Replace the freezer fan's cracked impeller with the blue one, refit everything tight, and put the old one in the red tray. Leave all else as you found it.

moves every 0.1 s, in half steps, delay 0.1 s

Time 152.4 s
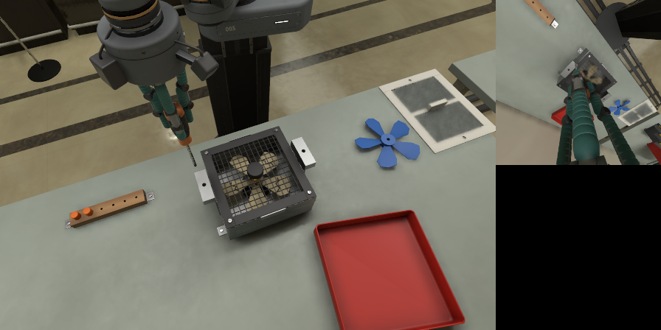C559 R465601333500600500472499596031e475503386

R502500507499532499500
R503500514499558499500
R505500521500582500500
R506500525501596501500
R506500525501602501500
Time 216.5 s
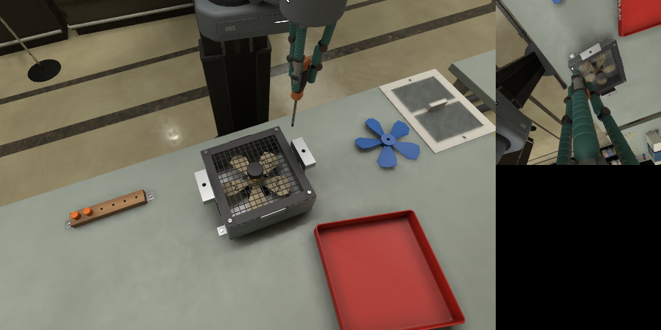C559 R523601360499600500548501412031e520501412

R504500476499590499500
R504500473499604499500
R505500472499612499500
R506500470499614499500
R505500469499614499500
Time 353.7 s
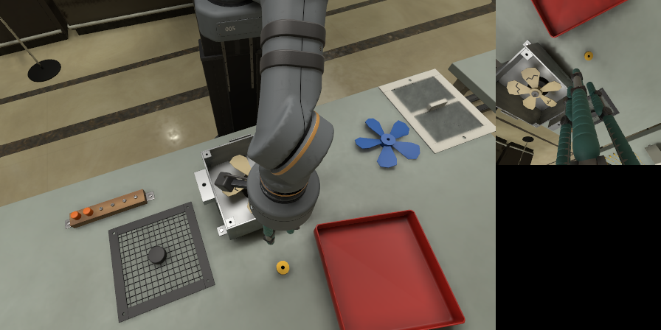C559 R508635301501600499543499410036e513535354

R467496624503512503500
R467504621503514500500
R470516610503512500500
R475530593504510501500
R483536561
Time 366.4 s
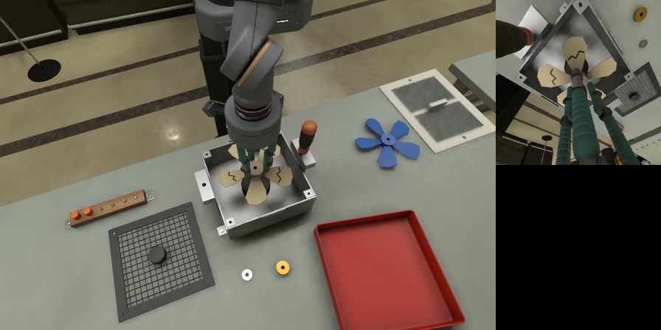C559 R499637334500600499532500405036e511523376

R501382499
R510382493
R522392483
R547420462499498499500
R571448443497496497500
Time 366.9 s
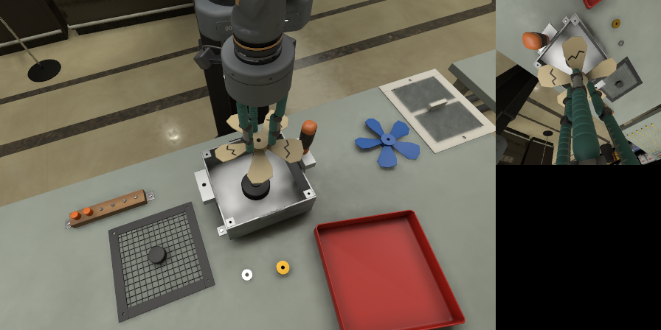C559 R504609330500600499533499405036e516512384

R589478430496496496500
R596498423494496497500e536532457
R599516423493496496500e538542451
R597530424493494496500
R590550429491496497500
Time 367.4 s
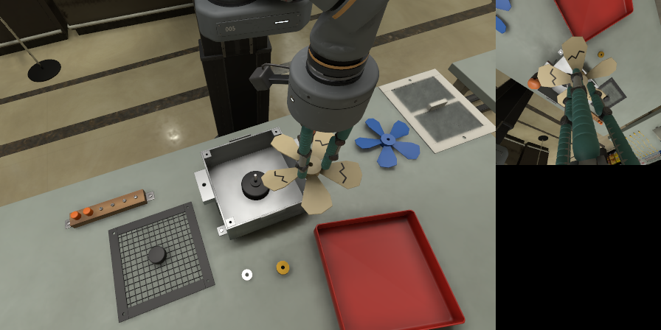C559 R529609311502600496536495407036e525521371

R585566432491496497500
R582576434491496495500
R582580437491496495500
R579582437493496496500
R579580437493496496500
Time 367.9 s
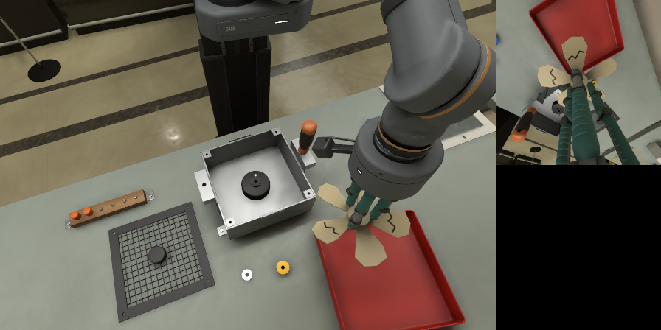C559 R550628294504600491540490409036e536538356

R575578439493498496500
R571574443493498496500
R553556456494498497500
R533536471494498497500
R517518485
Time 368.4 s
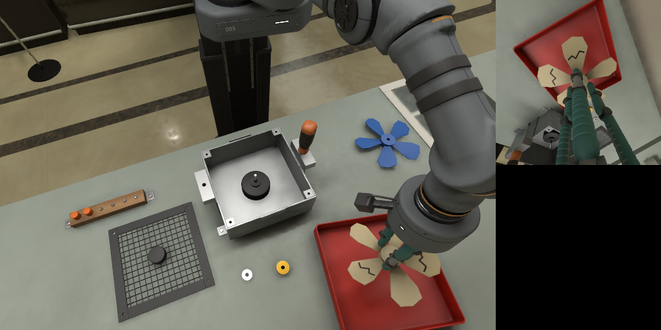C559 R566644281505599488541486410036e542559345

hold
R501500499
hold
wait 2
R500500500
R500500497
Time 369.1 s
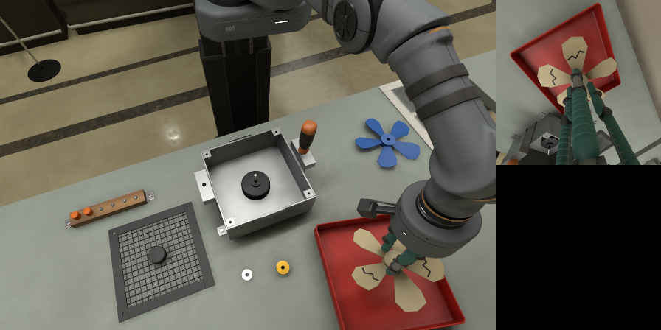C559 R566645281506599486541485410036e542560345

hold
hold
hold
R499510501
R499526501
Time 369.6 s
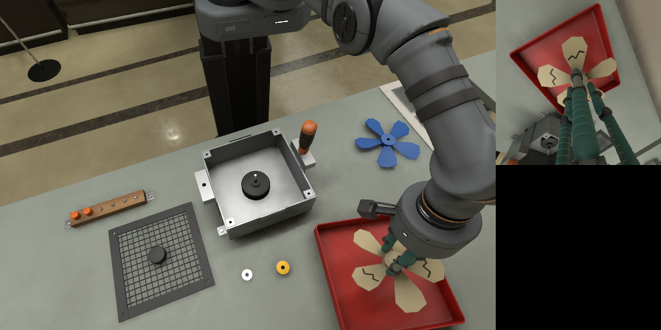C559 R566646281506599487541485410036e542561345

R499544499499500499500e503530503
R499552499
R499552501497500500500
R500544500
R500538500
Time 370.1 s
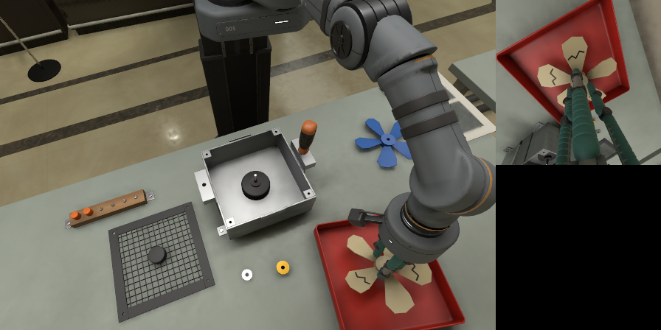C559 R566658281506599485541484410036e542568345

R499530499
R499522499
R501512499
R501506501
hold
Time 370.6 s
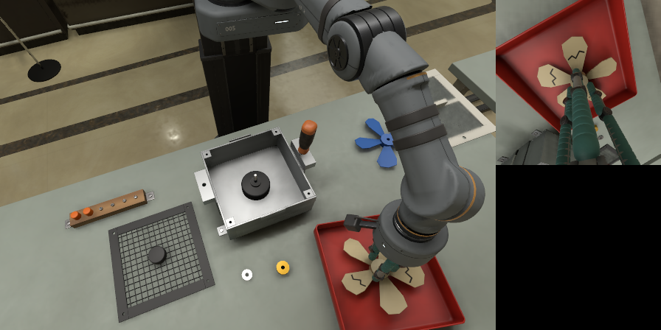C559 R566663281506599485541484410036e542572344

hold
R500506500500500500518
hold
R501502499499500499500
hold
hold
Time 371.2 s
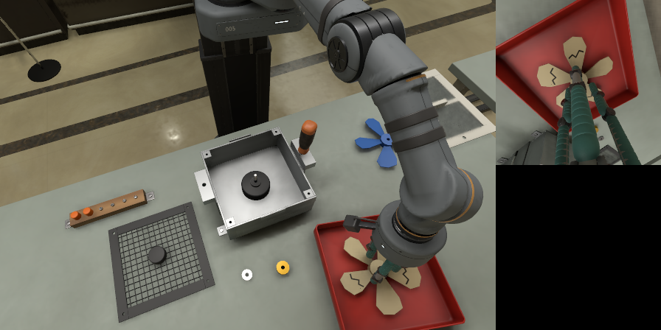C559 R566664280507599485541484410055e542572344

hold
hold
hold
R500488500500500500495
R500474503
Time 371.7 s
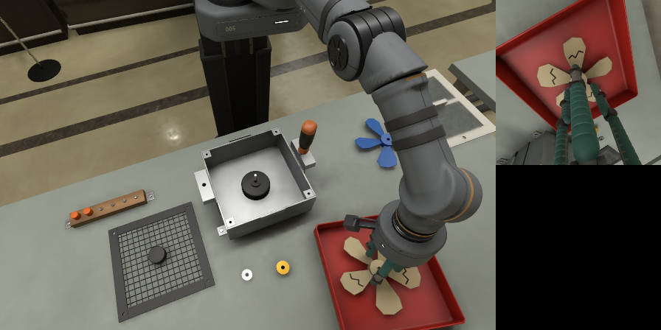C559 R566663281507599485541484410055e542571344

R503456514501496501500
R511444529501492501500
R520450558502488504500
R526466583503482506500e533440562
R532482603504478507500
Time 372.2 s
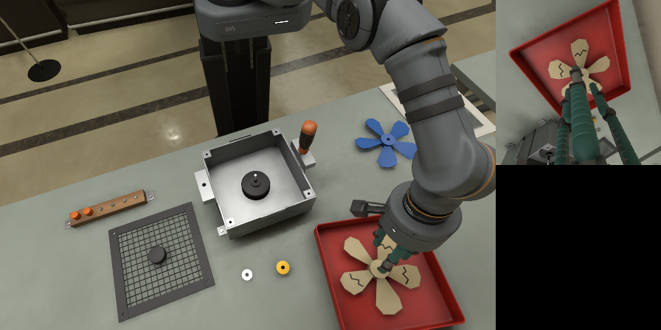C559 R569652289507599486547485413050e547556354

R534492610504476507500
R534496612506476506500
R534496612507476507500
R534496612507474507500
R537496612506474506500
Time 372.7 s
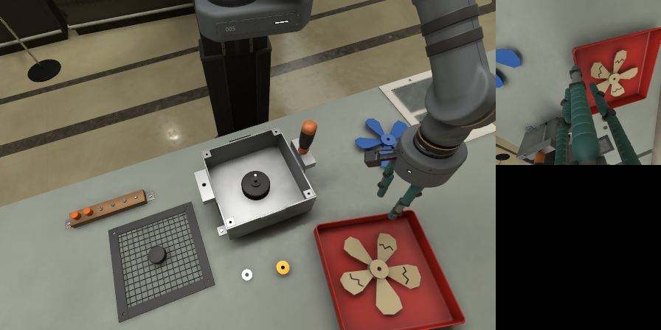C559 R578649318504600491566490426050e555543372

R537496612506476506500e530472570
R534494612506476506500e528474569
R534494612506474506500e528476566
R534496610507476504500e525480563
R533496604507476504500
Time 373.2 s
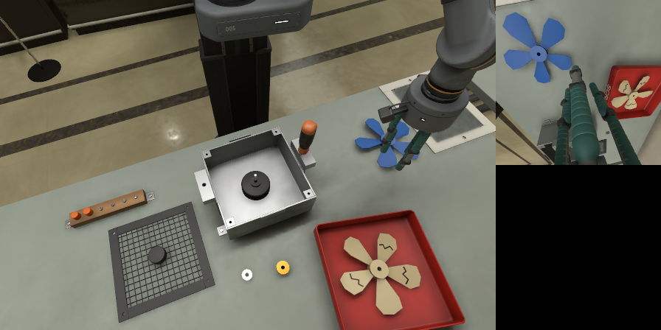C559 R588648348502600496582496443050e562536391

R529496594507478504500
R523498572506484503500
R514498546504490501500
R506500522
hold
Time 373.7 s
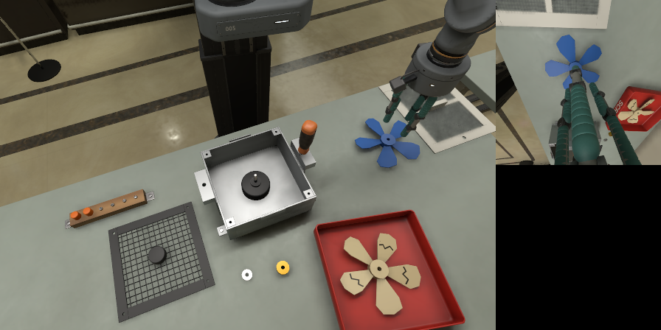C559 R594647368500600500590500456050e566533401

hold
R501500499500500500500
hold
hold
R499512499
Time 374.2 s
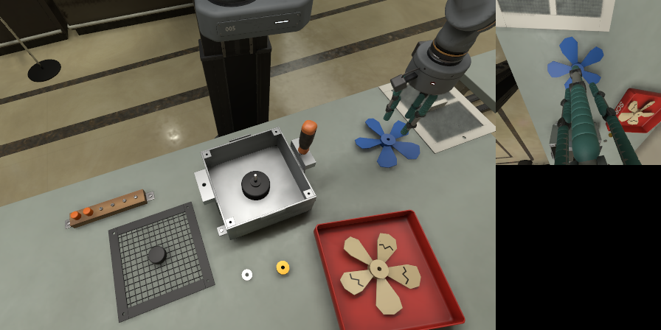C559 R594647368500600500590500456050e566533401

R499526499
R500542497
R501552496
R500552497
R501546499
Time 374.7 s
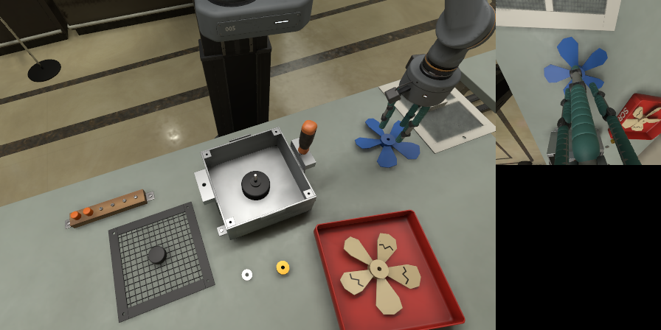C559 R594658367500600500590500456050e569540397

R500538500
R500532500
R499522499
R500512500
R500506500
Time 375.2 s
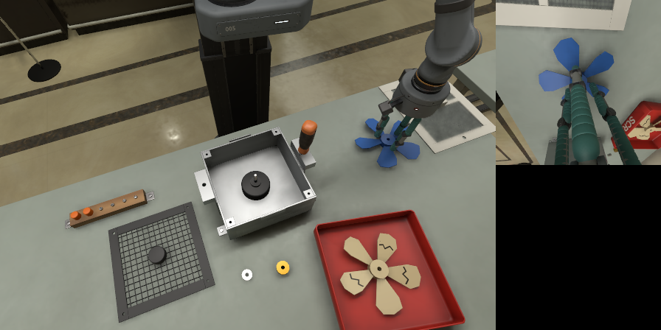C559 R594666367500600500590500456050e571545395

hold
hold
R500500500500500500478
hold
hold
hold
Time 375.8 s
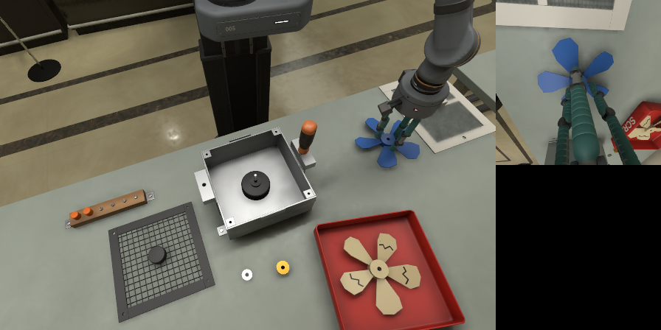C559 R594666367500600500590500456042e571545395

hold
hold
hold
hold
hold
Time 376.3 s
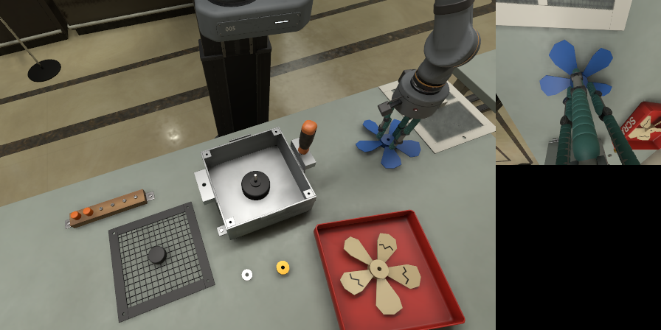C559 R594666367500600500590500456036e571545395

hold
R500492500
R499478501
R497454500e486472517
R494428497500502500500
R483406495500504500500
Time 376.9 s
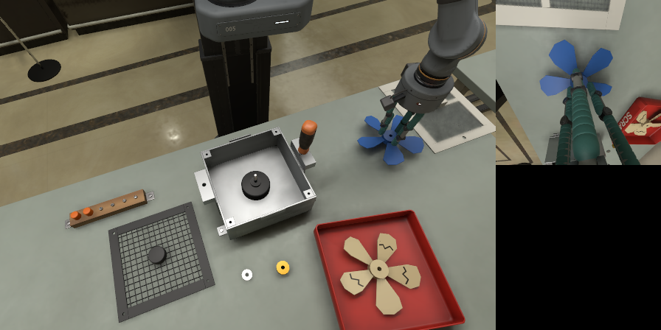C559 R593657367501600500589499455036e568539398

R467394488501508501500
R451392481501512501500
R440394479501514501500
R433394477501516501500
R432394476501516501500
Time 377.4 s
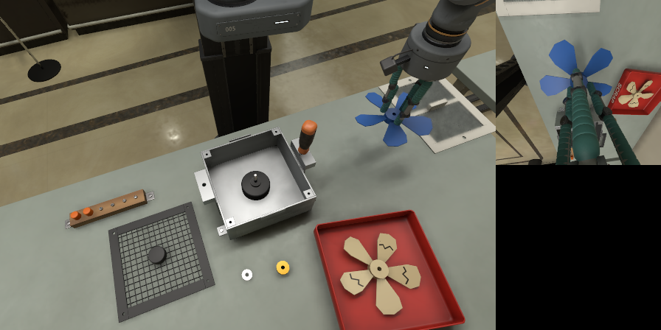C559 R580628362501600499584499446036e554519403

R430398475503516503500
R429402473503516503500
R419418469501520501500e451472514
R407436467500522503500
R394460463500526503500
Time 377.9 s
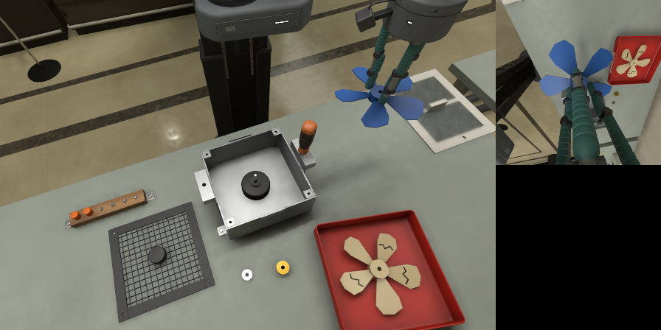C559 R560604355501600500574499433036e540509407

R386482457501528501500
R380496455501528501500
R379500456501528501500
R380500457499528501500
R382500459499528501500
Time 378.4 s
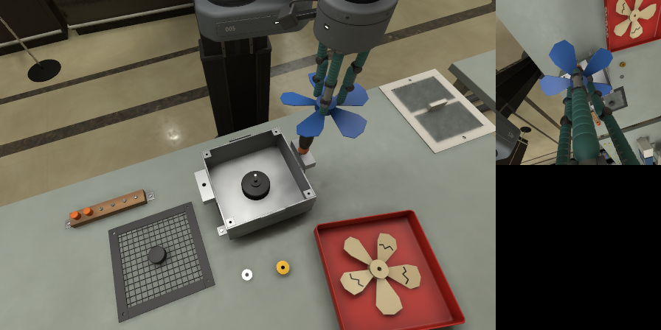C559 R528602344500600500554500416036e527508399

R382504459499528501500
R387512459501528501500e454518453
R406536465501522501500
R430566475499516501500
R459594485497510503500
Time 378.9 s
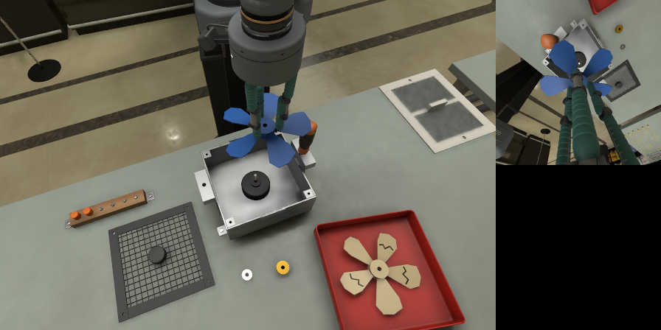C559 R501610335500600501534501406036e515513386

R483612495499506501500
R499618499
R503612500
R504586501
R504556501e501534487
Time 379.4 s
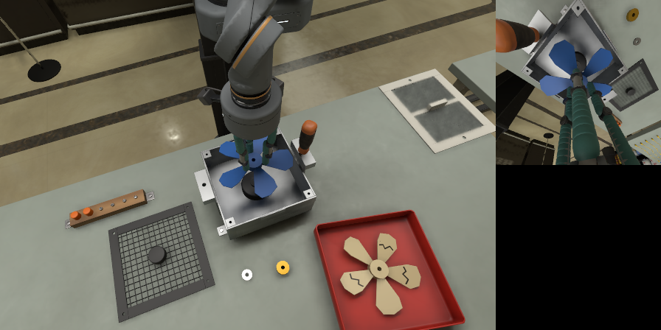C559 R499639334500600501531501405036e511524375

R504526501e501518499
hold
hold
hold
hold
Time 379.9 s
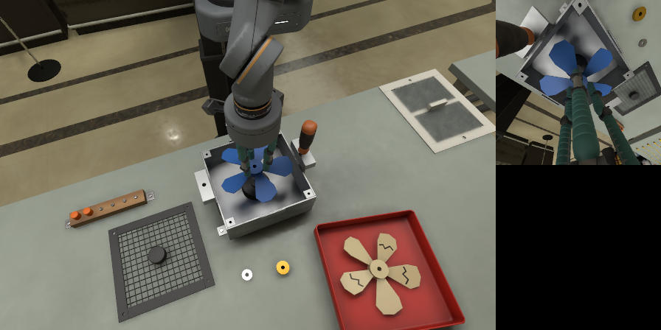C559 R499641334500600500532500405036e511526375

R500506500
R500514500
R501520499
R501522499
R501518499
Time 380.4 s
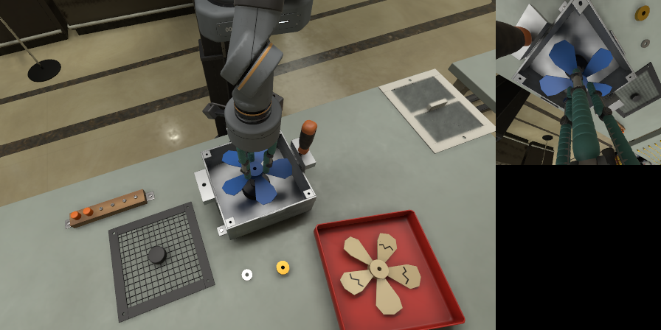C559 R499645334500600501532501405036e511529373

R500510500
hold
hold
hold
R500502500
R500504500500498500500
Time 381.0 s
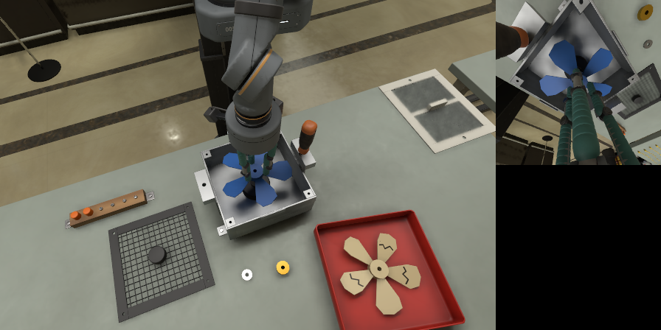C559 R499647334500600500532500405036e511530372

R500506500
R500508500
R500508500
R500506500
hold
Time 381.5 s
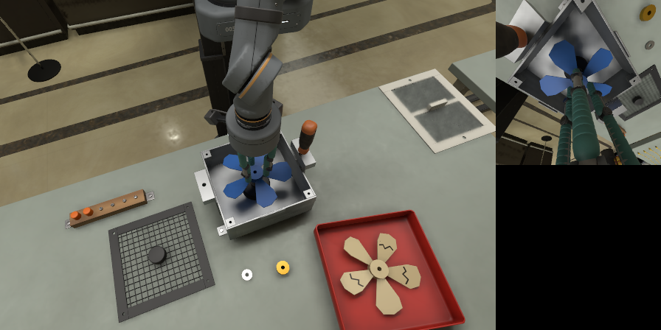C559 R499648334500600500533500405036e510531372

hold
hold
R501506501
R500512500
R500516500
R500516500
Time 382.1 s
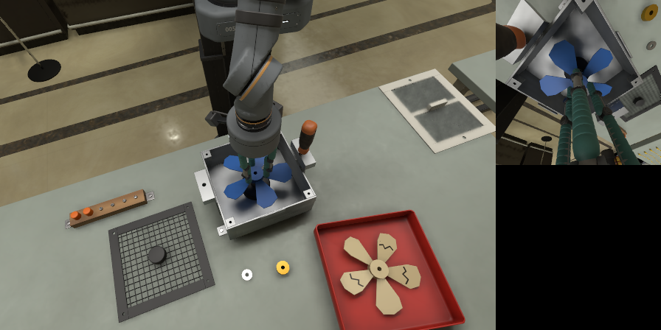C559 R499650334500600500533500405036e510532371

R501512499497500500500
R503506497
R501502499500500500500
R503502500
R501502501
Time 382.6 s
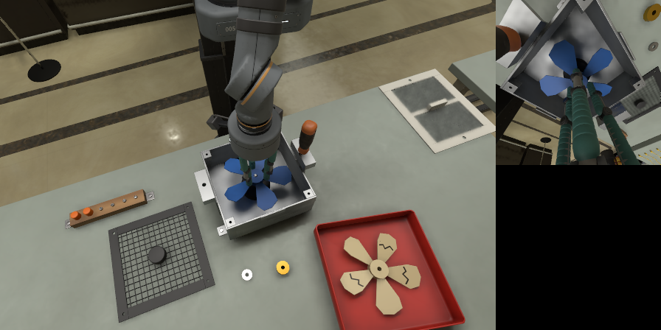C559 R499652334500600500533500405036e510533370

R502502504
hold
R499502504
hold
R497502503
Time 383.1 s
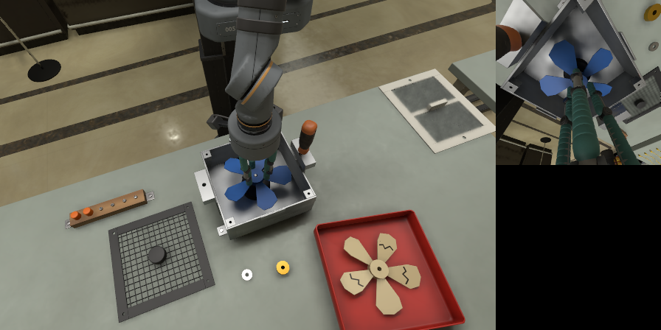C559 R499652334500600499533499406036e510533371

hold
R496504502
R496504499
hold
R497504497
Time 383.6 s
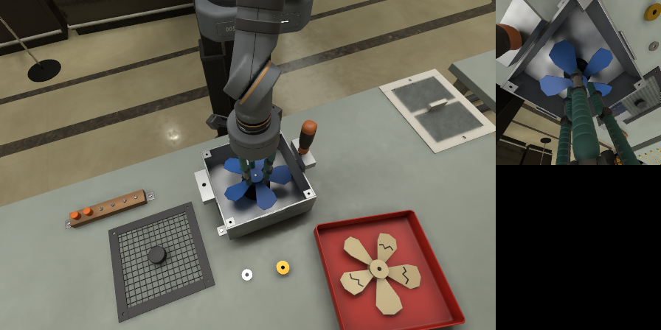C559 R499652334500600500533500405036e510533370

R498504496
R501504496
hold
R503504500
R501506501
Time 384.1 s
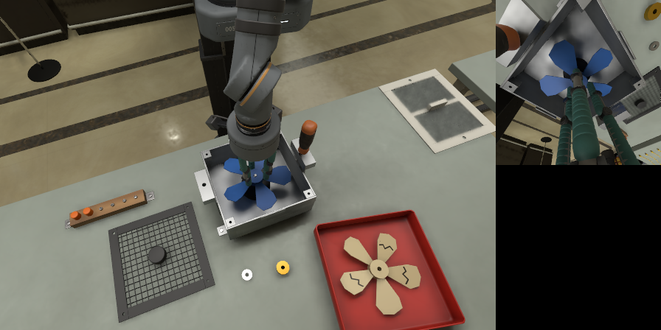C559 R499652334500600500533500405036e510533370

hold
R501508501
hold
R501510501
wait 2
R501506499
R503504497
R504504498
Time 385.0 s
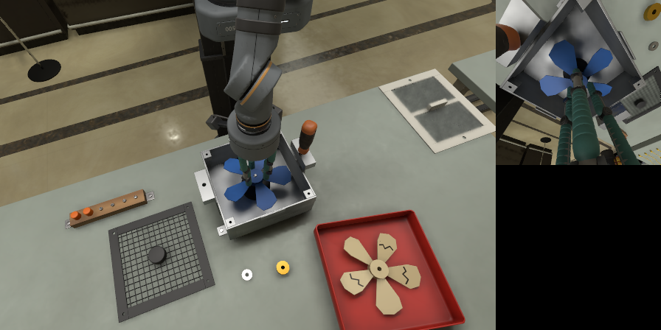C559 R499652334500600500533500405036e510533370

hold
R504502501
R503502503
R502502504
hold
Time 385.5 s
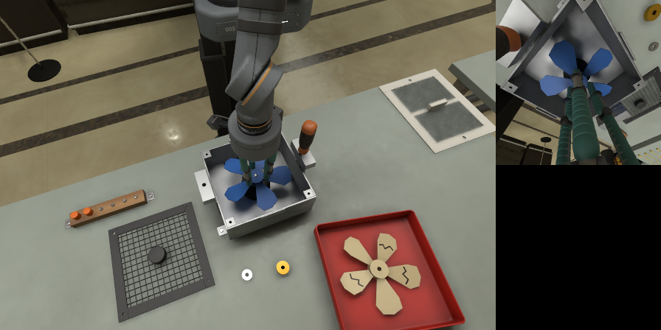C559 R499652334500600499533500406036e510533370

R499502504
hold
R497502503
hold
R496502502
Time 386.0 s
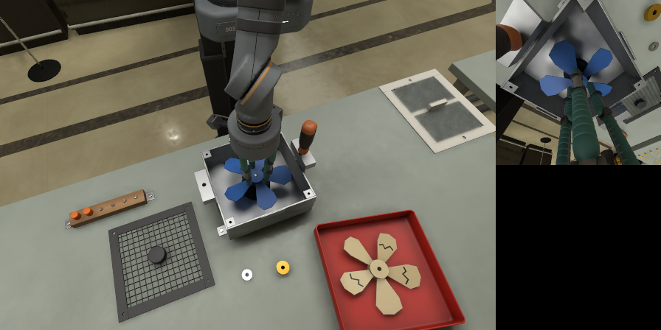C559 R499652334500600499533499406036e510533371

R496502499
hold
R497502497
R498502496
R501502496
